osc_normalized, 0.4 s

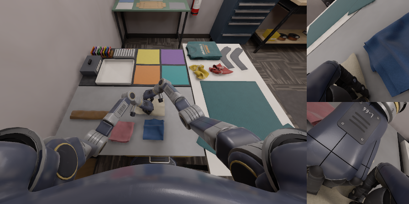R 533 40 779, 0 0 -100, 0 100 0, 0, tips 15 34 125, 24 47 124, 5 49 124, -10 43 56, -22 42 51. L 437 39 777, 0 0 -100, 0 100 0, 0, tips 14 -36 125, 27 -49 125, 2 -50 124, -10 -43 56, -22 -42 51. Base. Head 0 60. Camera 101 1 1530, 50 0 -87, 0 -100 0

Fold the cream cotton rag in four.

[-0.001, 0.000, 0.131, 0.000, 0.000, 0.000, 1.00, 0.000, 0.000, 0.000, 0.000, 0.000, 0.000, 0.000, 0.000, 0.000, 0.000, 0.000, 0.000, 0.000, 0.000, 0.000, 0.001, 0.003, 0.132, 0.000, 0.000, 0.000, 1.00, 0.000, 0.000, 0.000, 0.000, 0.000, 0.000, 0.000, 0.000, 0.000, 0.000, 0.000, 0.000, 0.000, 0.000, 0.000, 0.000, 0.000, 0.000, 0.000, 0.000]
